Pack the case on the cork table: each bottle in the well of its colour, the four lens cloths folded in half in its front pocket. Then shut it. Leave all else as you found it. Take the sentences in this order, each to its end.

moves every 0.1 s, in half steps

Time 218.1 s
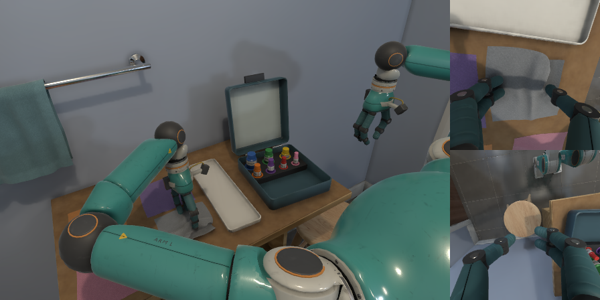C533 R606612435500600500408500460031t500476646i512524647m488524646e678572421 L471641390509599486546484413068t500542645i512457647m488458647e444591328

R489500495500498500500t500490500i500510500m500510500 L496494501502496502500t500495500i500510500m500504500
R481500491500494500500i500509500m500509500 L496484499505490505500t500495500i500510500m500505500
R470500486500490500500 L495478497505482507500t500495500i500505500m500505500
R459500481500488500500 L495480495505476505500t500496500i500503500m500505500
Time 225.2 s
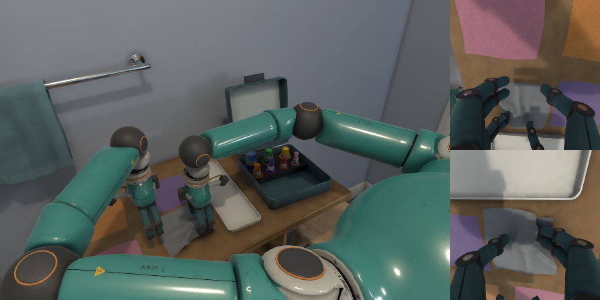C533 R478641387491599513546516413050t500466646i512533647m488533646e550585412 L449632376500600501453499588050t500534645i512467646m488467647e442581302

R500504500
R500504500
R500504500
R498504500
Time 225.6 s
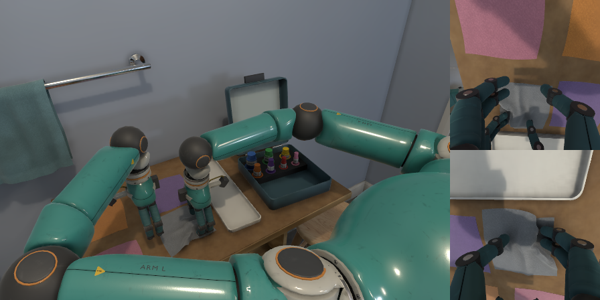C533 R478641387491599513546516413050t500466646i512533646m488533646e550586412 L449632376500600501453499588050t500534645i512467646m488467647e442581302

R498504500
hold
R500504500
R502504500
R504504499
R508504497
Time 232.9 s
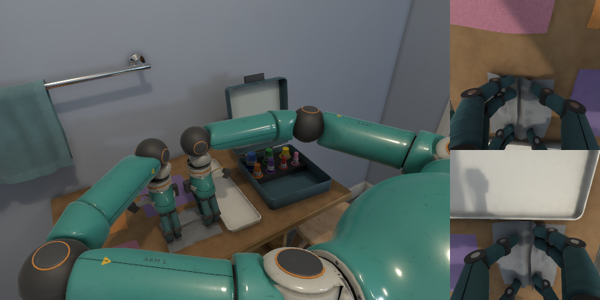C533 R483643393501600499548499412023t500481644i512521645m488523645e553590417 L459643380500600498452502588025t500519643i512474646m488479645e441585309

Ri500496500m500495500 Lt500498500i500508499
Rt500501500
Rt500499501i500498500m500496500 Li500506500m500503500
hold
R497510506t500498501m500497500 Lt500501501i500501501
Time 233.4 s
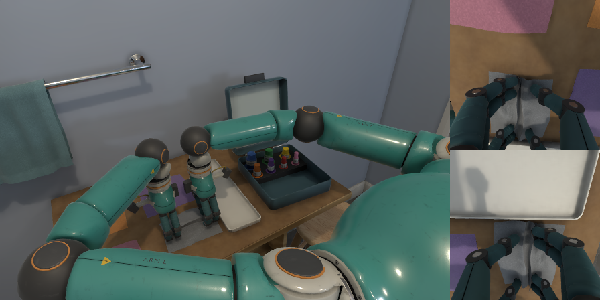C533 R483643393501600499548498412021t500483644i512520646m488522646e553590417 L459643381501600499453501588021t500517644i512481645m488479645e441585309

Lt500502501m500502500
R497508508t500497501i500500501m500498500 L495506507t500502501i500500501m500502501
R495508511 L495506509t500502501m500501501
R494506513t500497501 L493506509
R494506513i500498500 L493506509
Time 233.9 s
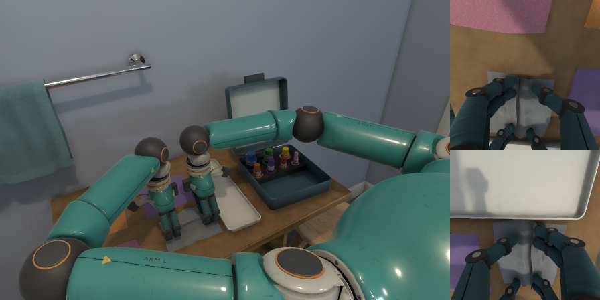C533 R482643394501600499548498412024t500481645i512523647m488521646e552590416 L458643381501600499453501588024t500519645i512479647m488478647e441585310

Rm500500501 L493506511
R495506511i500496499m500499500 L493504509t500501500
R495506511t500503499i500493498m500497499 L495504509i500502500
R495506509t500505498i500492498m500496499 L495504507t500500501i500502500m500503500
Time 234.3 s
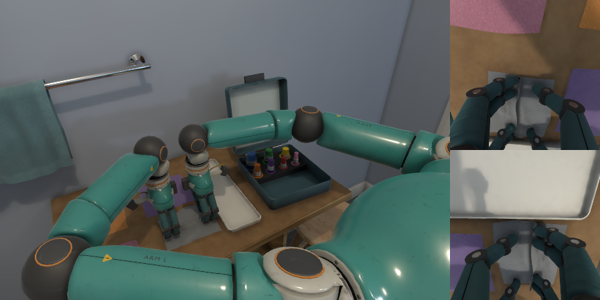C533 R481643395501600499548499412023t500481644i512522646m488520646e552590416 L457643383501600499453501588025t500520645i512479647m488478647e441586311

R497504506i500493499m500496499 L495504507t500498499m500503499
R497504506t500503499i500495499 L497504506t500494499i500505499m500505499
R497504506t500503500m500496500 L497504506t500493498i500507498m500506498
R497504506i500497500 L497504506
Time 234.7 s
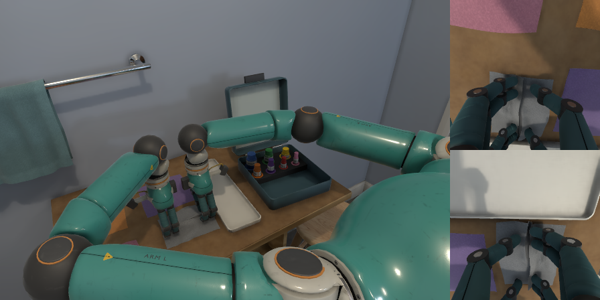C533 R481643396501600499548499412014t500485643i512516645m488517645e552590416 L457643384500600499452501588017t500516644i512482646m488482646e442586312

R497506506m500496500 L497504505t500496499i500506499m500504499
R497506506t500502500i500497500m500495499 L497502505t500504502i500498502m500498502
Lt500501501i500499501m500499501
Rt500502500i500498500m500495500 Lt500497500i500503500m500502500
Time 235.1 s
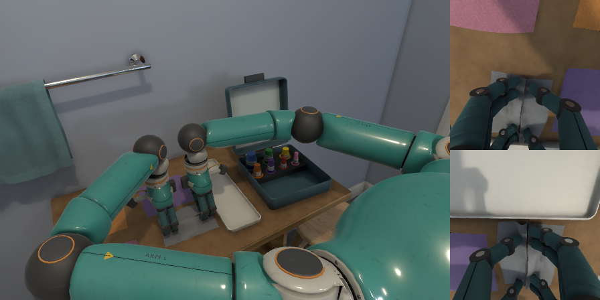C533 R481643397501600499548499412009t500488643i512513645m488516645e552590416 L456643385500600499452501588014t500515645i512484646m488484646e442586312

Rt500502500i500498500m500495500 Lt500494498i500504499m500504499
Li500505499m500504499
Rt500502499i500498499m500495499 Lt500497499m500503499
Rt500501500i500499500m500496500 Lt500500501i500502500m500501500
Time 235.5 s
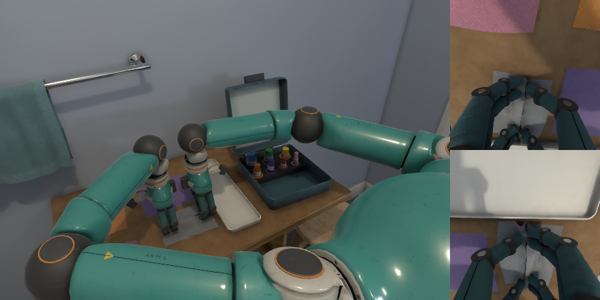C533 R480643397501600499548499412005t500490643i512511645m488513645e552590416 L456643385500600499452501588005t500509643i512487645m488487645e442586312

Rt500500501m500497500 Li500501500
Rt500498501i500501501m500499500 Lt500501501
Rt500498501
Rt500498501m500499501 Lt500501501i500500501m500499501
Rt500499501 Lm500500501
R499504504t500502499i500498499m500496499 L498504502t500497499i500503499m500503499
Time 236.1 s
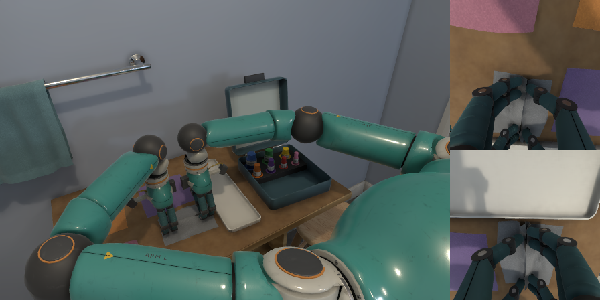C533 R480643397501600499548499412006t500489644i512511645m488513646e552590416 L456643385500600499452501588006t500510644i512487646m488487646e442586312

Rt500504499i500497499m500495499 Lt500495498i500505499m500504499
R497504506i500496499 L497504505m500504499
hold
R499504504t500502500m500497500 L497502505i500504499m500503499
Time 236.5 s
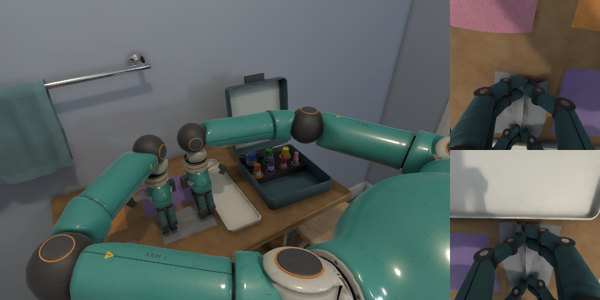C533 R480643398501600499548499412000t500493643i512508645m488510645e552590416 L456643385500600499452501588000t500506643i512490645m488490645e442586313

R499504504i500498500m500497500 L497504505t500498500
R497504505 L499504504
R497504505t500502499i500497500m500496499 L499502504i500503499
R499504504 Lm500502500
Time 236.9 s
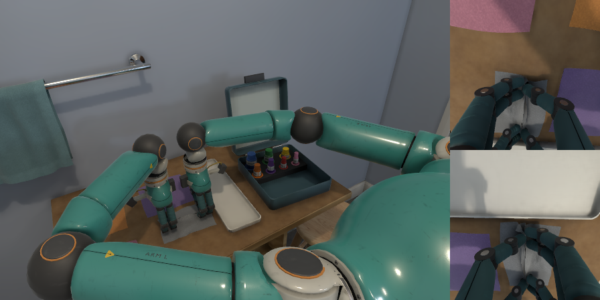C533 R480643398501600499548499412000t500493643i512508645m488509645e552590415 L456643386500600499453501588000t500505643i512491645m488491645e442586313

Rm500496499 L498504502t500498499
Rt500502499
Li500503499m500503499
hold
L498502500
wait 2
R500502502
R500500502 L498498500
R500496502 L498496500
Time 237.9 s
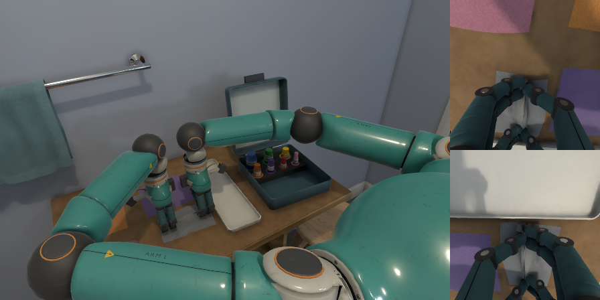C533 R480643399501600500548499412000t500493643i512508646m488507645e552590415 L455643386500600499453501588000t500505643i512492645m488491645e442586313

R500494500i500497499 L500494500
R500492500i500497499 L500492500
R500490500t500503499 L500490500
R500488500 L500488500
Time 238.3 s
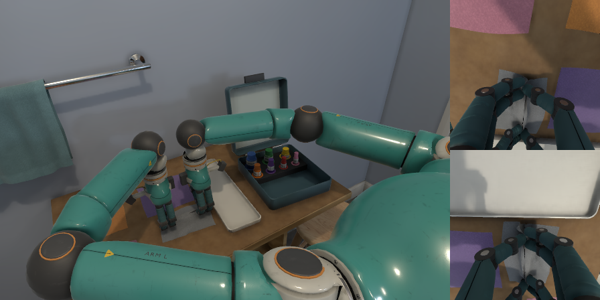C533 R480641399501600500548499412000t500494643i512507645m488506645e552589415 L456641386500600499453501588000t500505643i512492645m488492645e442586313

R500486500 L500486500
R500486500m500498500 L500484500
R500484500i500497499 L500484500
R500484500 L500484500
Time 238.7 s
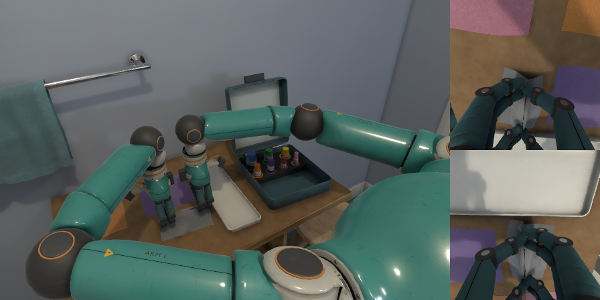C533 R480638399501600499548499412000t500494643i512507645m488506645e552587415 L456637386500600499453501588000t500505643i512492645m488492645e442585313

R500484500t500503499 L500484500
R500486500m500498499 L500486500
R500488500 L500490500
hold
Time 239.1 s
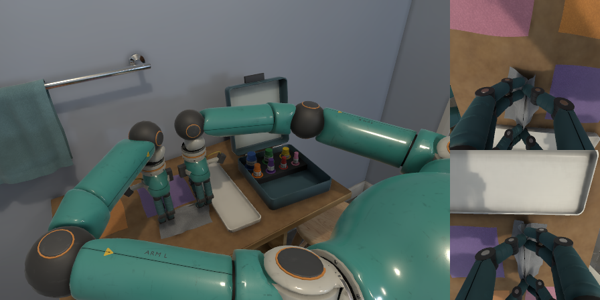C533 R480635399501600500548499412000t500494643i512507645m488506645e552586415 L456635386500600499452501588000t500505643i512492645m488492645e442584314

L500498500
hold
hold
R500494500 L500494500
R500488500 L500488500
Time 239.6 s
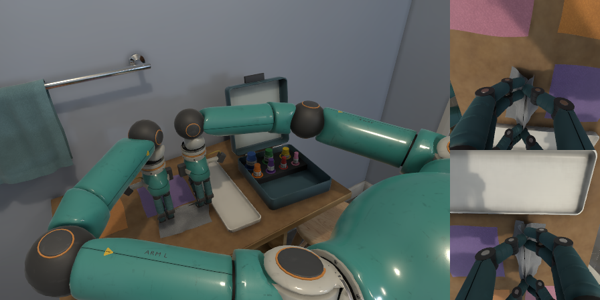C533 R480634399501600499548499412000t500494643i512507645m488506645e552586414 L456634386500600499453501588000t500505643i512492645m488492645e442584314

R502482498 L502482498
R503478495 L503478495
R503472495 L503474495
R502470498 L502470498
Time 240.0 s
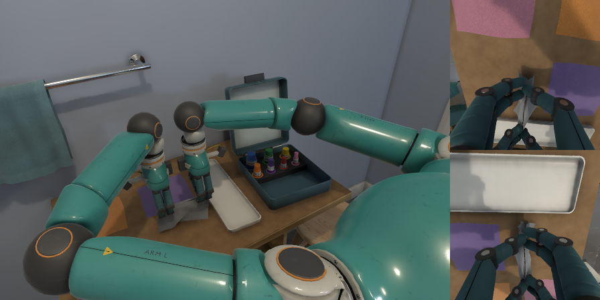C533 R480629398501600500548499412000t500494643i512507645m488506645e552583414 L456628385500600499453501588000t500505643i512492645m488492645e442582313

R502470498 L502470498
R501472496 L502472498
R501474496e502480498 L501474496
R502478498e503480495 L502476498
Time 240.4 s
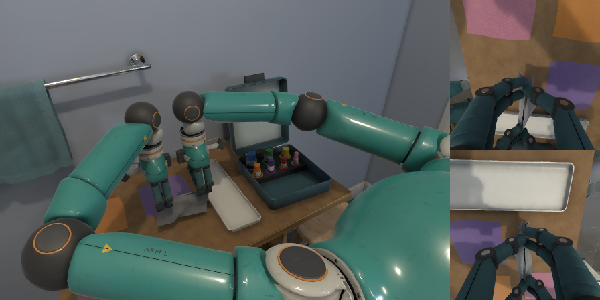C533 R481622397501600500548499412000t500494643i512507645m488506645e552579413 L456622384500600499453501588000t500505643i512492645m488492645e443580313

R502482498 L502482498
R502490498 L502490498
R500492500 L500492500
hold
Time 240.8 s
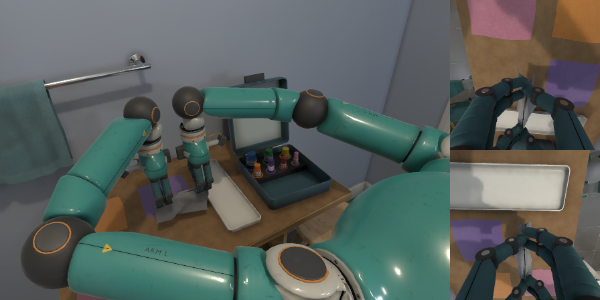C533 R481620397501600499548499412000t500494643i512507645m488506645e552577412 L457620384500600499453501588000t500505643i512492645m488492645e443579314

hold
R500500500
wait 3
R502500500 L502500500
R508494503 L508494503
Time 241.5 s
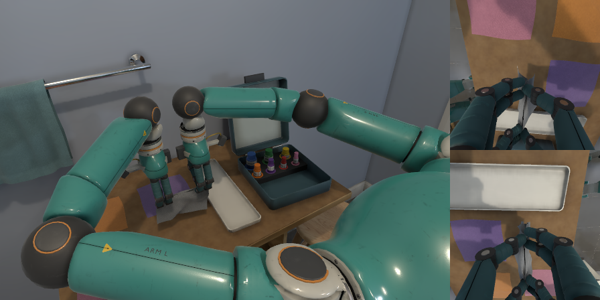C533 R481620397501600500548499412000t500494643i512507645m488506645e552577413 L457620384500600499453501588000t500505643i512492645m488492645e443579314

R519486507 L517486508
R530480512500502500500 L530480512500502500500
R538478515 L539478517
R543482520500502500500 L544482524500502500500
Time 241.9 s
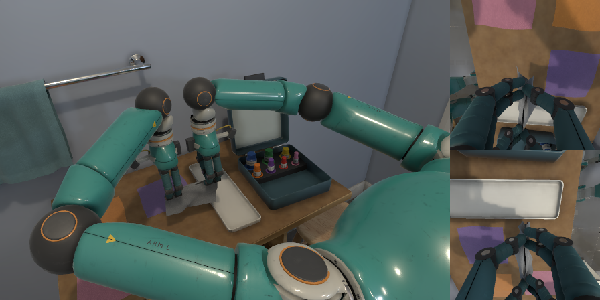C533 R488616400501600500547500412000t500494643i512507645m488506645e557576419 L464616387500600499454501589000t500505643i512492645m488492645e444578318

R546488526e541486545 L544486528e512486541
R549494532498502498500e548476544 L547492532
R549496532 L547496534500502498500
R547498532500502500500 L547500534
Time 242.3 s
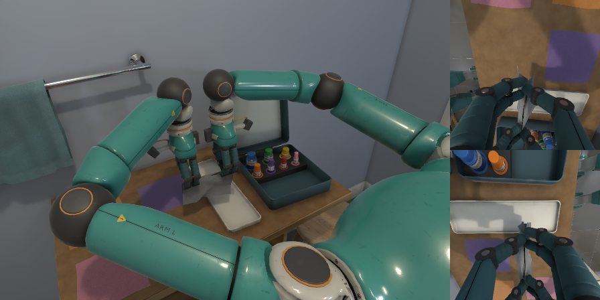C533 R499614406501600499546499411000t500494643i512507645m488506645e566572428 L474614394501600499455501589000t500505643i512492645m488492645e446576328

R547500534 L547500534500502500500
R547498534500502498500 L547500534
R547500534 L547500534
R547500534 L547498534
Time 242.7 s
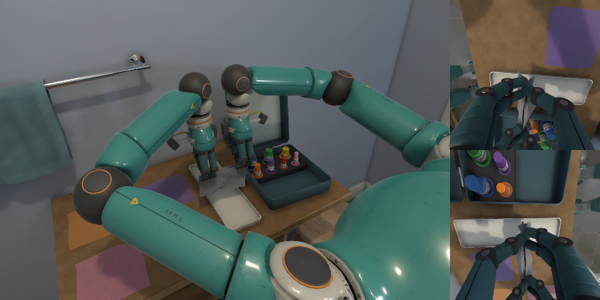C533 R509614414501600500545499411000t500494643i512507645m488506645e576574436 L485614402500600499455501589000t500505643i512492645m488492645e450576338

R547498534e550496529 L547498536500502500500e524488541
R547498534500502500500e556480525 L545498534e528476539
R547498532e555480521 L547498534e528480539
R549498532e553492521 L547500532502502500500
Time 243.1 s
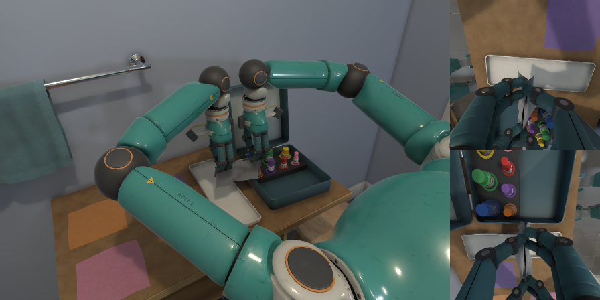C533 R520614421501600500544500410000t500494643i512507645m488506645e588571442 L495614409500600499456501590000t500505643i512492645m488492645e456572347

R549500532498502498500e549500519 L549502532
R549500530 L549500532
R550500527500502500500 L550500529500502500500
R552502525 L552500527
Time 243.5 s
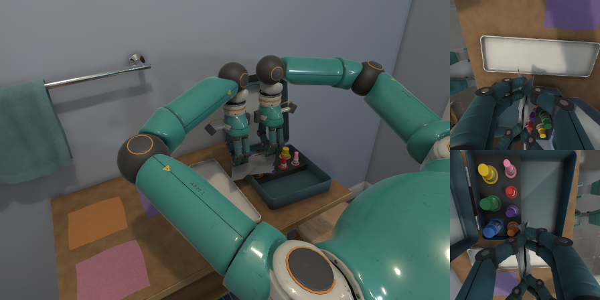C533 R531614427501600499543499410000t500494643i512507645m488506645e600572446 L506614416500600499458501591000t500505643i512492645m488492645e463572356

R552502525500502500500 L552500525500502500500
R552500525 L552502525
R554500525500502498500 L552502527500502498500
R554502525e555496504 L552502527
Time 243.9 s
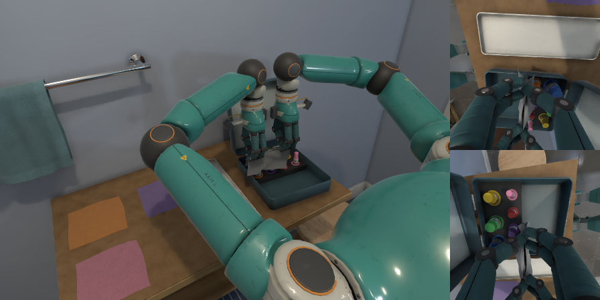C533 R543614432501600499542499409000t500494643i512507645m488506645e612573448 L518614422501600499459502591000t500505643i512492645m488492645e471571364

R550504523500502500500 L550504525502502500500
R543512520500502500500 L543512522
R535524517 L535522519500502500500
R524530515 L524532515
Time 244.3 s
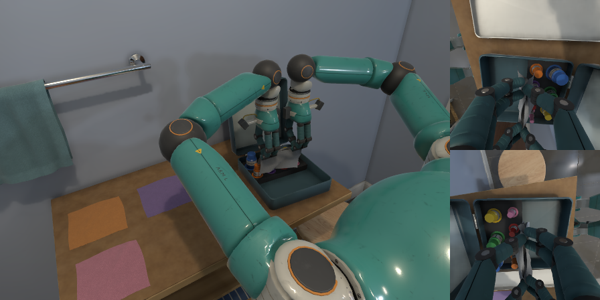C533 R552618437501600499541499409000t500494643i512507645m488506645e623574449 L527617426500600499460501592000t500505643i512492645m488492645e479572370

R516534510 L513536508
R507532505 L507532505
R503524504 L505524503
R502512502 L502512502
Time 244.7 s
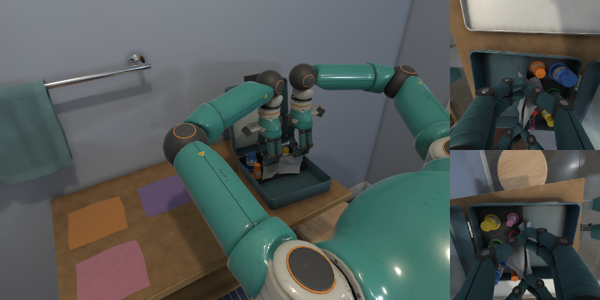C533 R554624438501600499541499409000t500494643i512507645m488506645e626577449 L529624427500600499460501592000t500505643i512492645m488492645e480575372

hold
R500500500 L500500500
hold
hold
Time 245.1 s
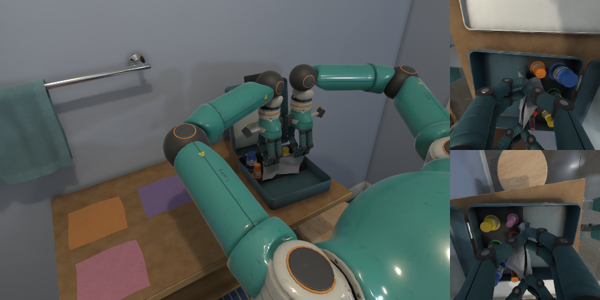C533 R554624438501600499541499409000t500494643i512507645m488506645e626577449 L529624427500600499460501592000t500505643i512492645m488492645e480576372

hold
hold
hold
R500504500 L500504500
R500508500 L500508500
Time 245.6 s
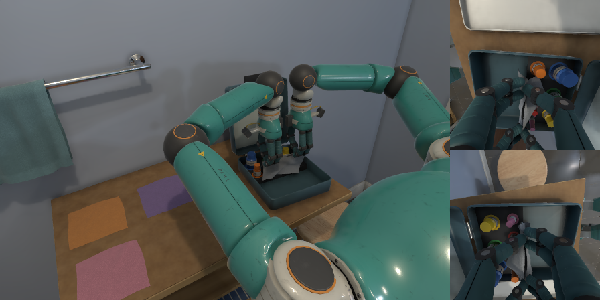C533 R554624438501600499541499409000t500494643i512507645m488506645e626578449 L529624427501600499460501592000t500505643i512492645m488492645e480576372

R500512498 L500512498
R501516496 L501514496
R503516494 L503514492
R507512489 L504512487
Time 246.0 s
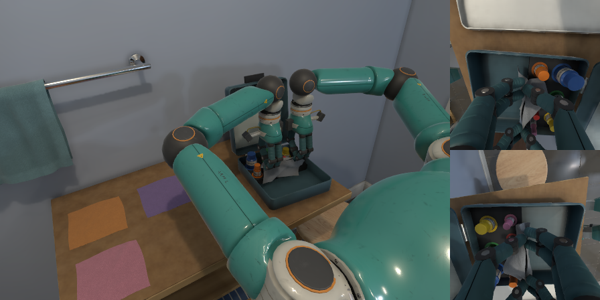C533 R554627437501600499541499409000t500494643i512507645m488506645e626579449 L529627426500600499460501592000t500505643i512492645m488492645e479577372

R508508485 L506510485
R508506483 L508508483
R508506483 L508506483498500500500
R508508483498500500500 L508506483498500498500
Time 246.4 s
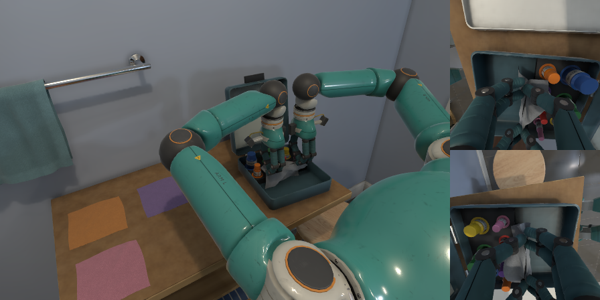C533 R556629433501600500541499409000t500494643i512507645m488506645e627579449 L530629423500600499460501592000t500505643i512492645m488492645e478578371

R508508483496500499500 L508508483498500498500
R506508485 L506508485498500498500
R506510485496500499500 L506510485496500499500
R506512485e506496499 L506512485496500499500
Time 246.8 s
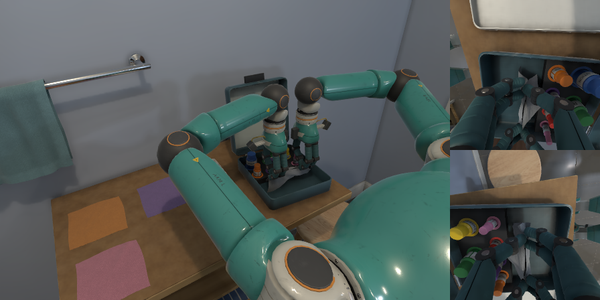C533 R557631430502600497541496409000t500494643i512507645m488506645e628580449 L532631419501600497460504592000t500505643i512492645m488492645e477579371

R506512485496500499500e502500500 L506512485496500499500
R506512485496500499500e500504500 L506512487495500497500
R506514487494500497500 L506514487494500497500
R505514489494500497500 L504514487494500499500
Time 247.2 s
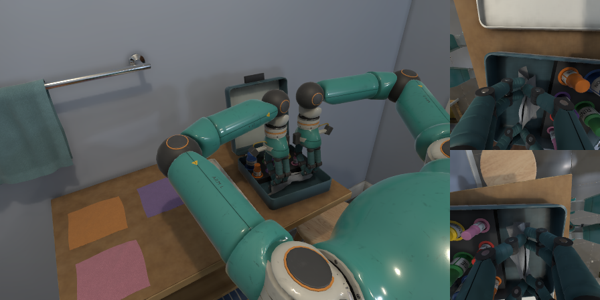C533 R558634426503600493541493409000t500494643i512507645m488506645e628581449 L533634416503600493460508591000t500505643i512492645m488492645e476581371

R505516489494500497500 L505516489494500499500
R505516489494500497500 L505516489494500497500
R505516489 L505516489495500497500
R505516489496500499500 L505516489495500497500
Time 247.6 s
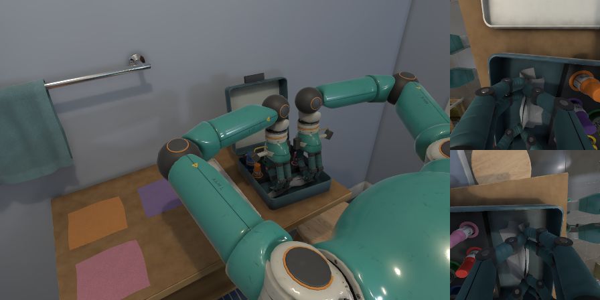C533 R559637424505599489540488409000t500494643i512507645m488506645e628583450 L534637413505599489460512591000t500505643i512492645m488492645e476584371

R505514491496500499500 L503516492496500499500
R503514494496500499500 L503514494496500499500
R501512494 L503510495
R501508496 L501508496
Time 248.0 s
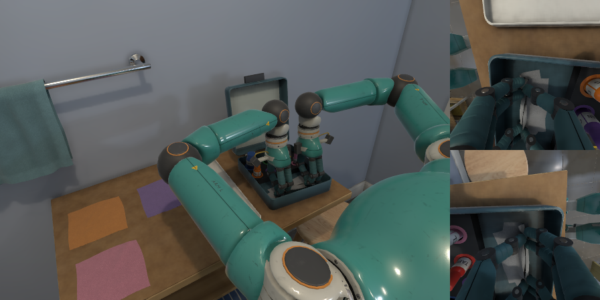C533 R560640422506599487540485410000t500494643i512507645m488506645e628584450 L535640412506599486460515591000t500505643i512492645m488492645e475586371

Le500492498
hold
hold
hold
